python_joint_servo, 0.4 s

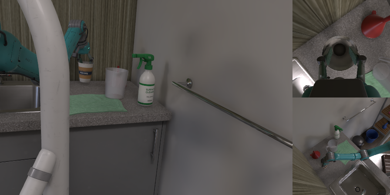R joints -18 60 63 -5 -96 3, 1131 252 1041, 45 5 -89, 22 -97 5, 53. Camera -73 -598 1301, 90 34 -29, 38 -92 10
arm.servo_j([-0.319, 1.047, 1.091, -0.091, -1.671, 0.056])
arm.gripper.move(0.053)

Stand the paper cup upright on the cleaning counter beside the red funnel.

arm.servo_j([-0.320, 1.015, 1.088, -0.090, -1.633, 0.060])
arm.gripper.move(0.054)
